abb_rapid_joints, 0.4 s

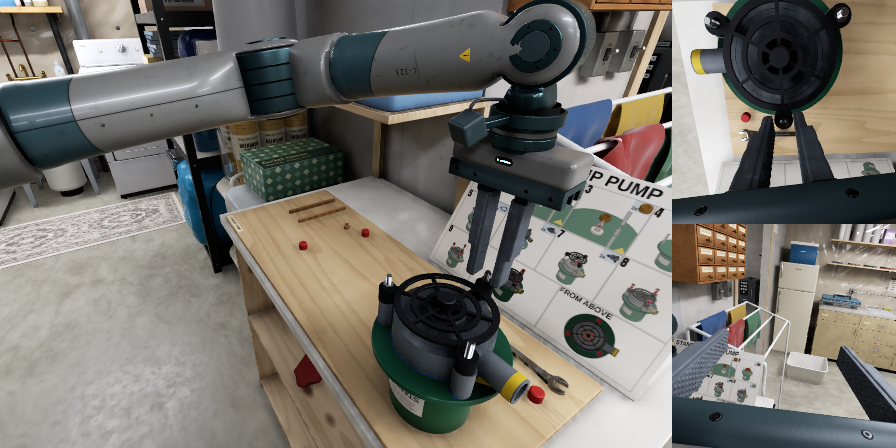R joints 46 75 8 142 -116 72 47, 520 -382 536, 98 19 -7, 18 -98 -3, 128. L joints 95 2 -82 71 -88 99 -104, 649 -80 211, 0 0 -100, -12 99 0, 23. Torso joints 661. Base. Camera 298 -293 491, 44 74 -50, 86 -52 -1
T_ROB_R: MoveAbsJ [45.8,74.7,8.3,141.8,-116.0,72.2,47.4], vmax, fine, tool0;
T_ROB_R: g_MoveTo 128.0;
T_ROB_L: MoveAbsJ [95.1,2.0,-82.5,71.2,-88.0,98.7,-103.7], vmax, fine, tool0;
T_ROB_L: g_MoveTo 22.8;
Set_torso [661.2];
Set_base [0.0,0.0,0.0];

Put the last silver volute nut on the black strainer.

T_ROB_R: MoveAbsJ [46.1,74.7,7.9,141.7,-116.0,72.2,47.4], vmax, fine, tool0;
T_ROB_L: MoveAbsJ [96.8,0.7,-80.5,59.8,-83.4,102.6,-102.0], vmax, fine, tool0;
Set_base [0.0,-0.1,0.0];
